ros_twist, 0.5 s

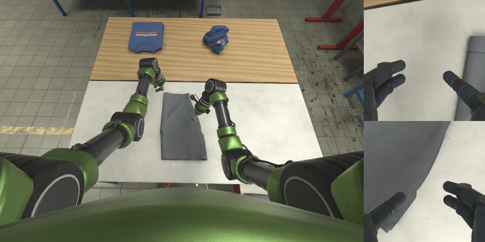R 506 -103 968, 13 0 -99, 72 -68 9, 55, tips 0 -37 145, 12 36 146, -12 36 146. L 681 189 971, 16 43 -89, -5 -90 -44, 55, tips 0 37 146, 12 -36 147, -12 -36 147. Base. Head 0 66. Camera 95 0 1800, 40 0 -91, 0 -100 0

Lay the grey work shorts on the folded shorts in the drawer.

right_twist: {linear: {x: -0.005, y: 0.004, z: -0.046}, angular: {x: -0.06, y: -0.01, z: 0.31}}
right_gripper: {position: 0.056}
right_thumb: {thumb_x: 0.000, thumb_y: 0.000, thumb_z: 0.000}
right_index: {index_x: 0.000, index_y: 0.000, index_z: 0.000}
right_middle: {middle_x: 0.000, middle_y: 0.000, middle_z: 0.000}
left_twist: {linear: {x: -0.064, y: -0.024, z: -0.050}, angular: {x: 0.07, y: 0.16, z: -0.63}}
left_gripper: {position: 0.056}
left_thumb: {thumb_x: 0.000, thumb_y: 0.000, thumb_z: 0.000}
left_index: {index_x: 0.000, index_y: 0.000, index_z: 0.000}
left_middle: {middle_x: 0.000, middle_y: 0.000, middle_z: 0.000}
cmd_vel: {linear: {x: 0.000, y: 0.000}, angular: {z: 0.000}}
head: {pan: 0.00, tilt: 0.00}
